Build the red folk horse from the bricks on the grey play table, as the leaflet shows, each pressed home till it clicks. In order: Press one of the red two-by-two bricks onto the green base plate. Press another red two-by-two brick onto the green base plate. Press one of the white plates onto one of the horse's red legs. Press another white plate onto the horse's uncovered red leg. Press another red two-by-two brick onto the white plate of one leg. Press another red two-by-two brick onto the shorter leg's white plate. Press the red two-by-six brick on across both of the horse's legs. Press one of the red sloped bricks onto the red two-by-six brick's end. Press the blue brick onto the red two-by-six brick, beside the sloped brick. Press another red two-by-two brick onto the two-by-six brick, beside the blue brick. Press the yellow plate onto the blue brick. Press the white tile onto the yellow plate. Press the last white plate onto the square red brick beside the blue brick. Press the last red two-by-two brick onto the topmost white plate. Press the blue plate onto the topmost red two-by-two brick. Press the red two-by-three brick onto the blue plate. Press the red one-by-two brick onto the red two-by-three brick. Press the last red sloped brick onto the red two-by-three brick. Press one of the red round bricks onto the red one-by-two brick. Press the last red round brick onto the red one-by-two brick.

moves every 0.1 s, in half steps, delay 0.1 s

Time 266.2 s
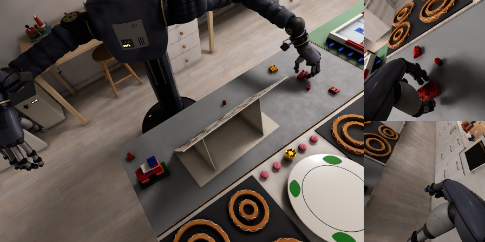C556 R371617317500600500530500404096t515488623i521606624m504606625r487607622l472604602e315611387 L607695428500600500428500569035t515479624i524429626m506429625r490460566l479461560e541629506

L500504500t500496500i500505500m500505500
Lt500496500i500505500m500505500
Lt500501500i500506500m500505500
Lt500493499i500503499m500503499r500500499l500500499
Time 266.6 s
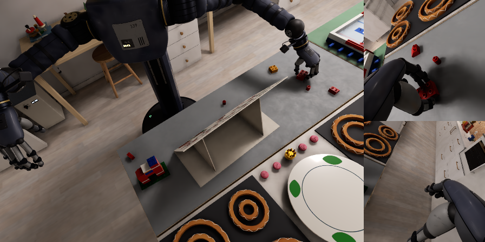C556 R371617317500600500530500404096t515488623i521606624m504606625r487607622l472604602e315611387 L607695428500600500428500569029t515477625i524433626m506433626r490460566l479461560e541630506

Lt501484496i499505498m500505497r500500497l500500497
Lt502477493i499507497m500507496l501500497
Lt502479494r500500497
Li499511497m499510497r500500497l501499497
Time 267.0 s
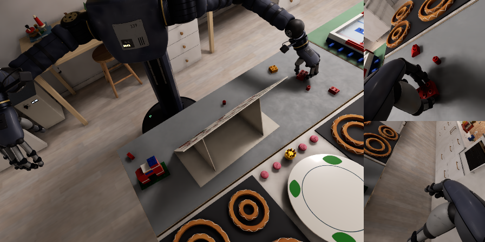C556 R371617317500600500530500404096t515488623i521606624m504606625r487607622l472604602e315611387 L607695428500600500428500569026t515474624i524433625m506433625r490460564l479461557e541630506

hold
Lr500500497
Lr500499497l500500498
L498498500
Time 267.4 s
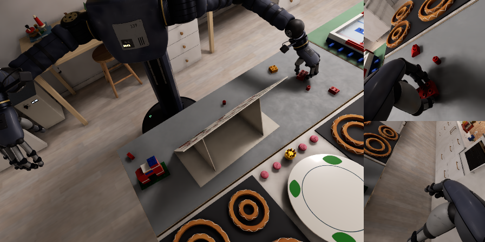C556 R371617317500600500530500404096t515488623i521606624m504606625r487607622l472604602e315611387 L607695428500600500428500569026t515474624i524433625m506433625r490460560l479460555e541630506

L498494500r500499497l500500498
L498476498
L497454492500502500500
L487434478500506500500r500499499l500499499
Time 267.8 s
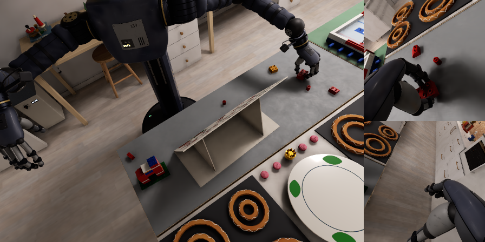C556 R371617317500600500530500404096t515488623i521606624m504606625r487607622l472604602e315611387 L607692428500600500428500569026t515475624i524433625m506433625r490459557l479460552e541627507

L478418461500508500500e509480495
L473412449500508500500e514480488
L470412446500508500500r499499499l500499499e518478483
L470414444500510500500e521480477
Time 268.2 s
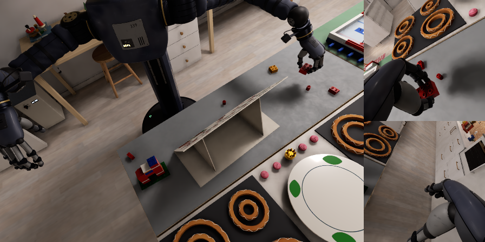C556 R371617317500600500530500404096t515488623i521606624m504606625r487607622l472604602e315611387 L601672418500600500433500574026t515475624i524433625m506433625r490458556l478459551e544623505

L470414442500510502500e522482473
L468414442500508502500e527484462
L467414440500508500500
L467416440500508500500
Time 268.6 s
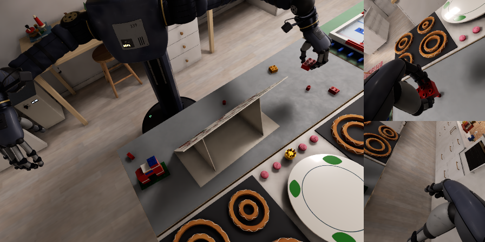C556 R371617317500600500530500404096t515488623i521606624m504606625r487607622l472604602e315611387 L594652405500600500438500578026t515474624i524433625m506433625r489458556l478458551e550619497

L468416442500508500500
L464418442498508500500
L458420441498508500500e526486440
L449426440500508500500e525486434
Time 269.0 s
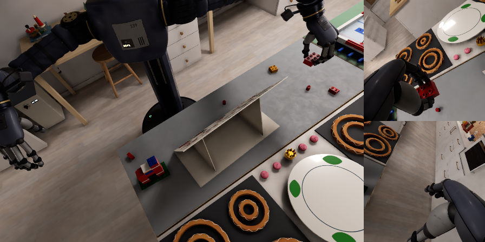C556 R371617317500600500530500404096t515488623i521606624m504606625r487607622l472604602e315611387 L587637393500600499442501581026t515474624i524433625m506433625r489458556l478458551e555615485

L441434442500506500500e521484434
L430444443500506500500e517484437
L420452448500506500500
L411464452500506500500
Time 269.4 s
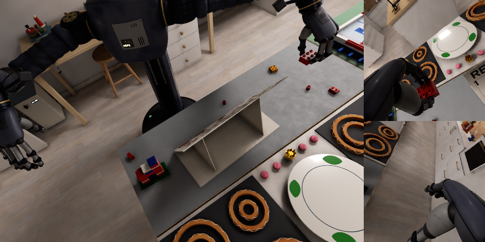C556 R371617317500600500530500404096t515488623i521606624m504606625r487607622l472604602e315611387 L573623381500600499446501584026t515474624i524433625m506433625r489458556l478458551e559611472

L405476455500506500500
L402488461500506502500
L400498465500506502500
L397504468
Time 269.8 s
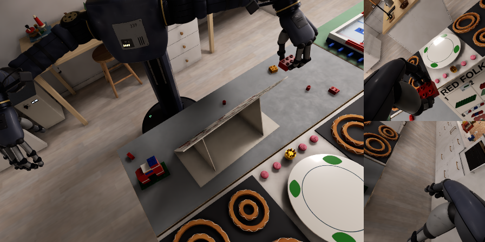C556 R371617317500600500530500404096t515488623i521606624m504606625r487607622l472604602e315611387 L552618371500600500450500586026t515474624i524433625m506433625r489458556l478458551e561607460

L395508470500504500500
L395510472
L397510472500504502500
L397510472
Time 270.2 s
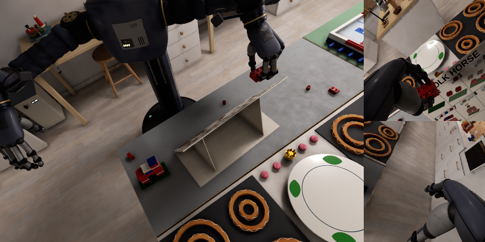C556 R371617317500600500530500404096t515488623i521606624m504606625r487607622l472604602e315611387 L526621364500600499452500588026t515474624i524433625m506433625r489458556l478458551e560604445

L397510472500504500500e483478420
L397510472
L397510472
L397514470500502502500t501481495m500511496r500499500
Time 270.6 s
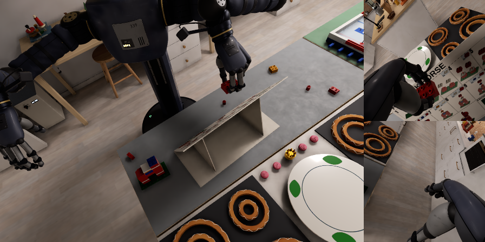C556 R371617317500600500530500404096t515488623i521606624m504606625r487607622l472604602e315611387 L504623358500600499454501589026t515474624i524433625m506433625r489458556l478458551e555600426

L398518466
L400522463e445482411
L402526463498502500500
L406530461
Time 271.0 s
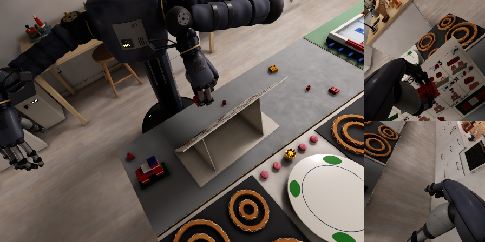C556 R371617317500600500530500404096t515488623i521606624m504606625r487607622l472604602e315611387 L484627351500600499455500589026t515475624i524434625m506434625r490457556l478458551e543596406

L409538458
L415544453
L420550450
L424556448e432520447
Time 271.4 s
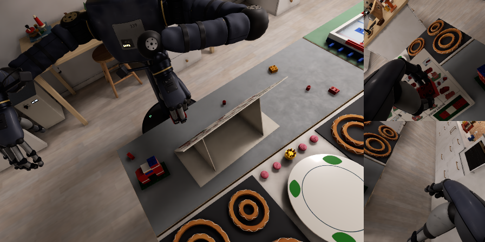C556 R371617317500600500530500404096t515488623i521606624m504606625r487607622l472604602e315611387 L463637340500600499455501589026t515475624i524434625m506434625r490457556l478458551e527599390

L430560447e431522453
L434564447e432526459
L436566448e430530463
L443562451e437532470
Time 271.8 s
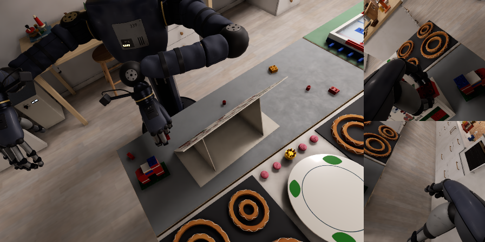C556 R371617317500600500530500404096t515488623i521606624m504606625r487607622l472604602e315611387 L447651328500600499455501589026t515475624i524434625m506434625r490457556l478458551e512605381

L454558460e444526477
L472546476498498500500e466520487
L488532489e483516494
L497518496e496510499
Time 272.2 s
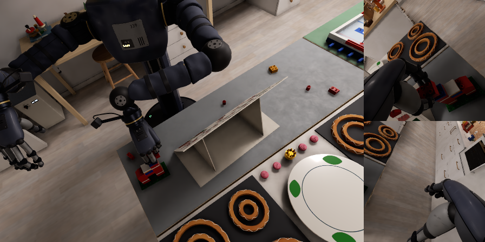C556 R371617317500600500530500404096t515488623i521606624m504606625r487607622l472604602e315611387 L440661322500600499454501589026t515475624i524434625m506434625r490457556l478458551e503610378

L502508500e500506500
L502502500e500504500
hold
L500500500
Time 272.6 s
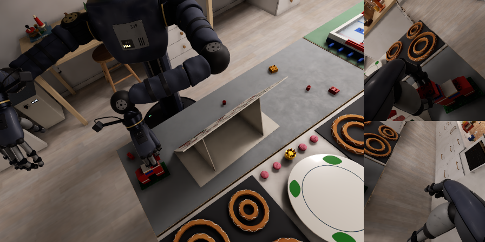C556 R371617317500600500530500404096t515488623i521606624m504606625r487607622l472604602e315611387 L440663322500600499454501589026t515475624i524434625m506434625r490457556l478458551e503611378

L500500500
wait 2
L500504500502500498500t503471490i497515495m500515494
L500506500504500497500t504465487i497518494m499517492
L498506502t504464486i497519494m499518492
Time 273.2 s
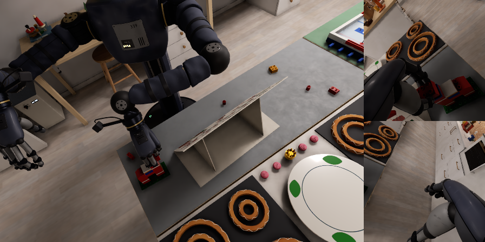C556 R371617317500600500530500404096t515488623i521606624m504606625r487607622l472604602e315611387 L440664322501600500454501589026t515475624i523434625m507434625r490457556l478458551e503611377

L498506502
L500506500
L502508500
L500514500
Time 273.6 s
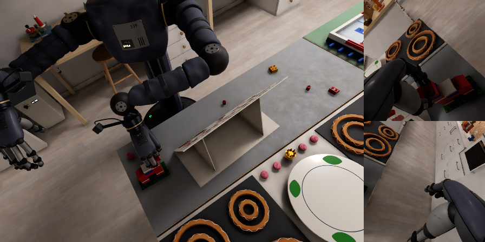C556 R371617317500600500530500404096t515488623i521606624m504606625r487607622l472604602e315611387 L440664322501600500454500589025t515475624i523434625m506434625r490457556l478458551e503611377

L500520500502498500500
L502528500
L502530500
L502530500
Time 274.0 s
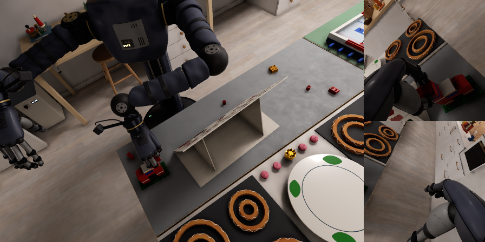C556 R371617317500600500530500404096t515488623i521606624m504606625r487607622l472604602e315611387 L440665322500600500454501589025t515475624i523435625m506434625r490457556l478458551e502612377

L502528500504500499500
L502520500
L502512500
hold
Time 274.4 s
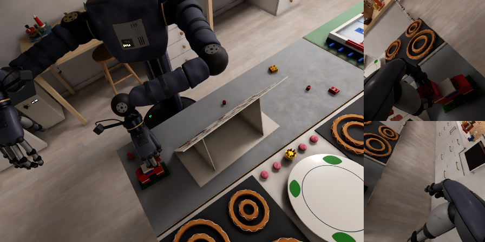C556 R371617317500600500530500404096t515488623i521606624m504606625r487607622l472604602e315612387 L440665322500600500454500589025t515475624i523434625m506434625r490457556l478458551e502612377

L500512500500500498500
hold
hold
L502508500t503472491i499514496m499513495
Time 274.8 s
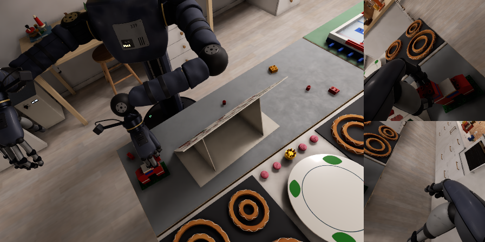C556 R371617317500600500530500404096t515488623i521606624m504606625r487607622l472604602e315611387 L440665322501600500454501589025t515475624i523434625m506434625r490457556l478458551e502612377

L502504500t501490498i500505499m500505499
L502504500t500501500i500499500m500499500
L500502500t500502500i499498500m500498500
L500500502t500502500i499497500m500497500
L500496502t500503500i500496500m500496500
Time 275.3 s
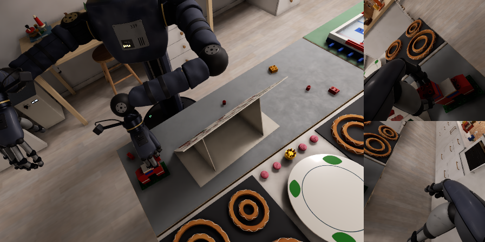C556 R371617317500600500530500404096t515488623i521606624m504606625r487607622l472604602e315611387 L440665322501600500454500589031t515478624i522432626m506432625r490457556l478458551e502612377

L500480500500504500500t500505500i501493500m500493500r500502503l501502504
L498462500498510500500t500504500i501495500m500495500r500501503l500501503
L489456508498522500500t500502500r500502506l501502506e513472504
L474460516500532500500r500501504l500501503e508472503
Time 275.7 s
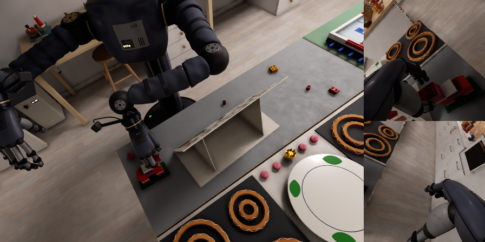C556 R371617317500600500530500404096t515488623i521606624m504606625r487607622l472604602e315611387 L440660322501600500459501591041t514482624i523426626m506426625r490458559l478459554e504608378

L461482524500536500500t501499500l500500503
L451504527500536500500r500500502l500500502
L447520528502536502500r500500502
L449526527502536502500r500500502
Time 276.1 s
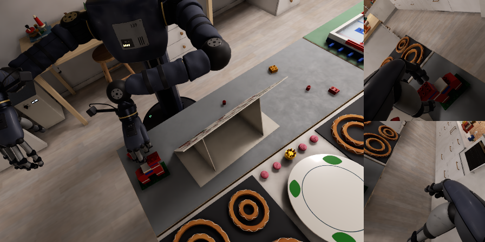C556 R371617317500600500530500404096t515488623i521606624m504606625r487607622l472604602e315611387 L429658328501600500488500599040t515481624i523426626m506426625r490459563l478460558e503608378

L452528529500536500500r500500502l501500501
L452530529500536500500l501500501
L453532527500534502500e490514497
L455536524500534502500r500501501e490512497
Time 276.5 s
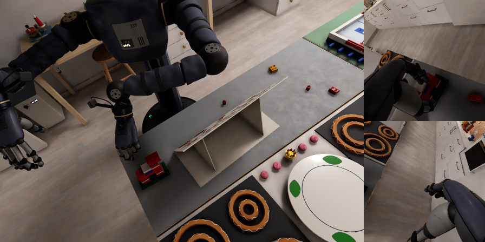C556 R371617317500600500530500404096t515488623i521606624m504606625r487607622l472604602e315611387 L418665334501600500515500599040t515481624i523426626m506426625r490459565l479461559e501612377

L455538524500536502500
L457540524500536500500
L463544521500536500500
L466548519500536502500
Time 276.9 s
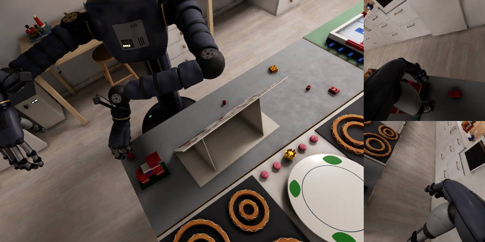C556 R371617317500600500530500404096t515488623i521606624m504606625r487607622l472604602e315611387 L410672338501600500538500592040t515481624i523426626m506426625r490460566l479461559e499616377

L478554513500536502500
L487556508500534500500
L497548505500524500500
L500536502500514502500e505512503
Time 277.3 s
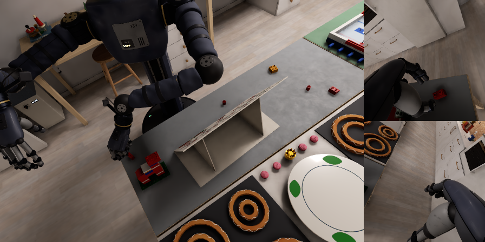C556 R371617317500600500530500404096t515488623i521606624m504606625r487607622l472604602e315611387 L405684341501600500561500579040t515481624i523426626m506426625r490460566l479461559e498623377

L500520500500506502500
hold
L500500500500500500500
hold
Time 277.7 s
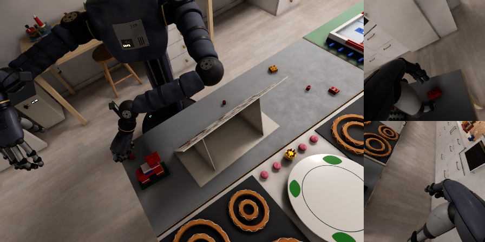C556 R371617317500600500530500404096t515488623i521606624m504606625r487607622l472604602e315611387 L405688341500600500564500577040t515481624i523426626m506426625r490460566l479461559e499623378

L500500500t500496500i501505500m500504500
L500512500t500495500m500505500
L500526500t500495500i500506500m500505500
L502532500t500496500i500506500m500505500
L502530500t500496500i500506500m500505500
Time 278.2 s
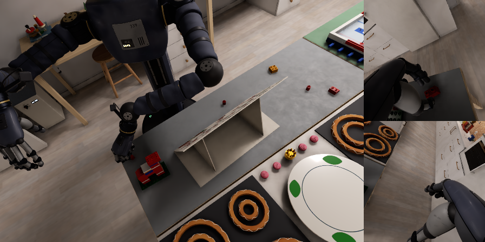C556 R371617317500600500530500404096t515488623i521606624m504606625r487607622l472604602e315611387 L405693341500600500564500577027t515475624i524434626m506432625r490460566l479461559e498626378

L500520500t500496500i500506500m500505500
L498510502t500496500i500506500m500505500
Lt499495500i500506500m500505500
L500500500t499495500i500506500m500505500
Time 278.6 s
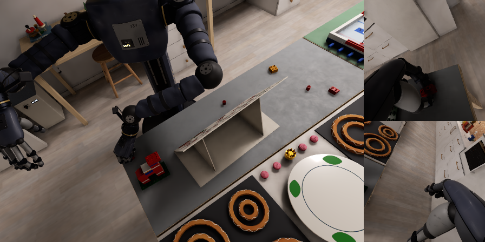C556 R371617317500600500530500404096t515488623i521606624m504606625r487607622l472604602e315611387 L405695341500600500564500577017t515471625i524440626m506438625r490460566l479461559e498628378

Lt500495500i500506500m500505500
Lt500499500i500502500m500505500
Lt501495499i499503499m500502499
Lt501489497i498505498m500503498r500499498l500500498
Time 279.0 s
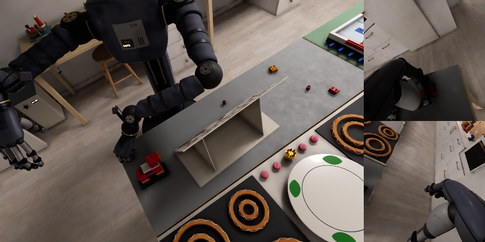C556 R371617317500600500530500404096t515488623i521606624m504606625r487607622l472604602e315611387 L405695341500600500564500577013t515470625i524443626m506441626r490460566l479461559e498628378

Lt502483495i498508497m500505497r500500497
Lm500506497r500500497l501500497
Lt501484495i499509497m499507497r500500497
Lr500500497l501499498
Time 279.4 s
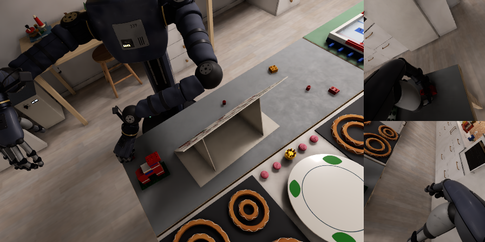C556 R371617317500600500530500404096t515488623i521606624m504606625r487607622l472604602e315611387 L405695341500600500564500577011t515468625i524443626m506441625r490460563l479461556e498628378

Lr500500497l500500498
hold
L500496500t502484495m500507497r500499497l500500498
L500480500500502500500
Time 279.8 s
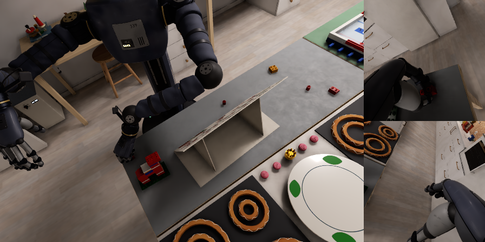C556 R371617317500600500530500404096t515488623i521606624m504606625r487607622l472604602e315611387 L405695341500600500564500577011t514468625i524443626m506441625r490460560l479460554e498628378

L502462500
L506440497500506500500r500499498l500499498
L511422494500510500500e518446496
L526416484500512500500e528440500
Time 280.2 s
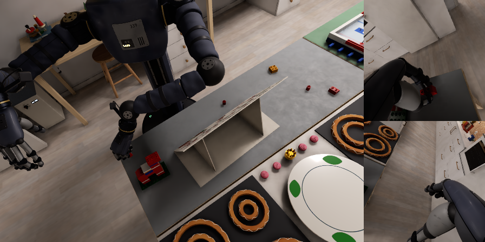C556 R371617317500600500530500404096t515488623i521606624m504606625r487607622l472604602e315611387 L407680340500600500569500573011t515468625i525443626m506441625r490459557l478459552e501620378

L539418474500514500500r500499499l500499499e535446505
L552424467500514500500e544452512
L560430463502514500500e542464514
L563436459502514502500e543474516
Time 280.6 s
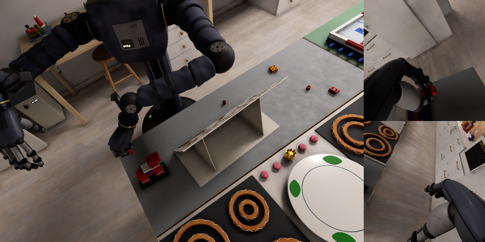C556 R371617317500600500530500404096t515488623i521606624m504606625r487607622l472604602e315611387 L417666333500600500575500566011t515468625i525443626m506441625r490458556l478458551e510610380

L565442459500512500500
L567446456500512500500
L565456459500514500500
L554480464500512500500
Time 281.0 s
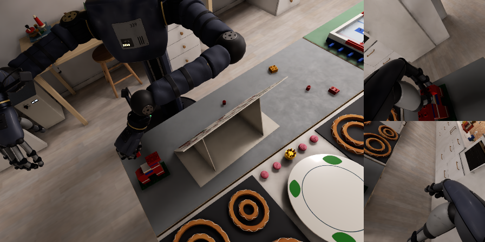C556 R371617317500600500530500404096t515488623i521606624m504606625r487607622l472604602e315611387 L431654324499600500581500558011t515468625i525443626m506441625r490458556l478458551e517607383

L541504474500508500500
L520518487500506500500
L506522497
L500514500
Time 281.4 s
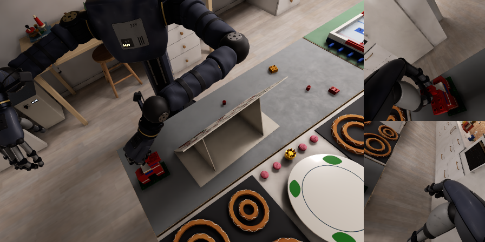C556 R371617317500600500530500404096t515488623i521606624m504606625r487607622l472604602e315611387 L437656321499600500584500555011t515468625i525443626m506441625r490458556l478458551e518610384

L500508500
L500504500
hold
L500502502
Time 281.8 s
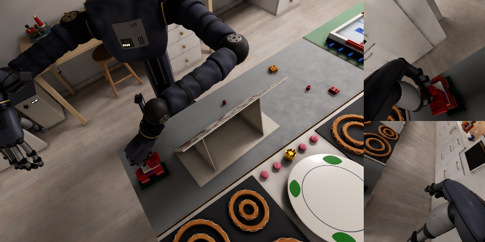C556 R371617317500600500530500404096t515488623i521606624m504606625r487607622l472604602e315611387 L437658321499600500584500555011t515468625i525443626m506441625r490458556l478458551e518610384

hold
hold
L500500500
Lt503484495i497510496r499499499
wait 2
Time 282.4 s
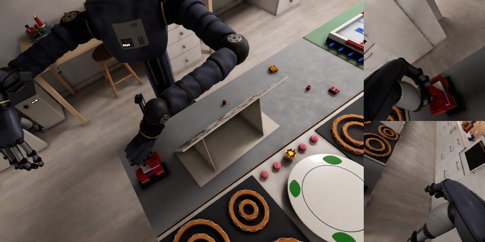C556 R371617317500600500530500404096t515488623i521606624m504606625r487607622l472604602e315611387 L437658321499600500584500555011t515468625i524443626m506441625r490457556l478458551e518610384

L502502500
L502504502500498502500
L502506502
L502506500
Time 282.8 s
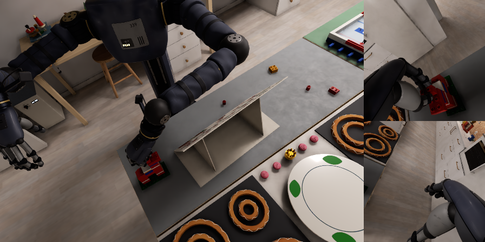C556 R371617317500600500530500404096t515488623i521606624m504606625r487607622l472604602e315611387 L437659321498600501583501555011t515468625i523443626m506441625r490457556l478458551e519611385

L500506500
L500506500
L500510500
L500516500
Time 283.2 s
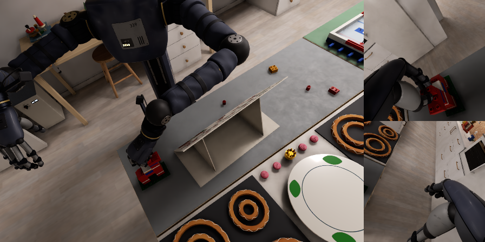C556 R371617317500600500530500404096t515488623i521606624m504606625r487607622l472604602e315611387 L437659321498600500583501555011t515468625i523444626m506442625r490457556l478458551e519612385

L500520500502500500500
L500520500
L500522500502500498500i499508497m500506498
L500520500
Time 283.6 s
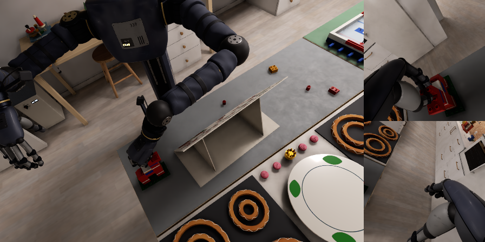C556 R371617317500600500530500404096t515488623i521606624m504606625r487607622l472604602e315611387 L437660321498600500583501556010t515469625i523444626m506442625r490457556l478458551e519612384

L500514502
L500508502502500500500
L500506502
hold
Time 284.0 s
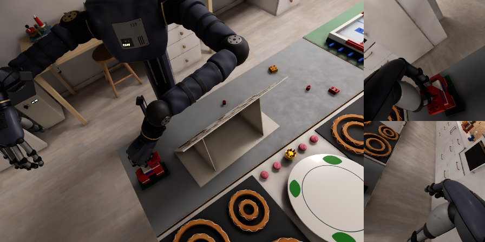C556 R371617317500600500530500404096t515488623i521606624m504606625r487607622l472604602e315611387 L437660321499600500583501556011t515469625i524444625m506442625r490457556l478458551e519612384

hold
L500506502t501491498i499504499m500503499
L500502502t500501500i500501500m500501500e502496502
Lt500502500i500499500m500499500e502496502
L500502500t500503500i500497500m500497500
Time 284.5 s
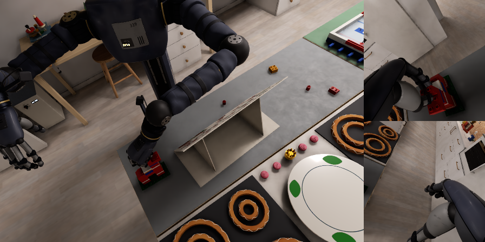C556 R371617317500600500530500404096t515488623i521606624m504606625r487607622l472604602e315611387 L437660321499600501583501556014t515471625i524443626m507441625r490457556l478458551e519611384

L500498500t500503500i500496500m500496500
L502492500t500507500i500489500m500492500r500501502l500501501
L503476504498498502500t500513500i500482500m500485500r500502506l501503503
L509462509498496500500t500514500i500481500m500483500r500501504l500501504
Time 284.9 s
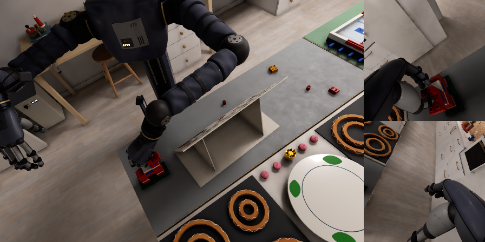C556 R371617317500600500530500404096t515488623i521606624m504606625r487607622l472604602e315611387 L437658321498600501583501556031t515478625i524432626m507432625r490458558l478459552e519611385

L534456528500492500500t500509500r501503504l501501503
L559462550500488500500r500501505l501501505e565472544
L576472564500484500500e579474562
L582480569502484500500l500500504
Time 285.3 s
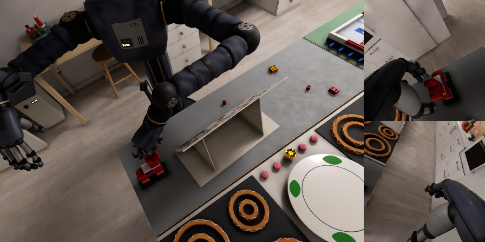C556 R371617317500600500530500404096t515488623i521606624m504606625r487607622l472604602e315611387 L449650330498600500578501563052t514487625i524419626m507420625r490460564l479461558e532605394

L582486569502484500500r500500502
L582488567500484500500r500500501l500500501
L582494567502484500500
L582494567502484500500e559496593
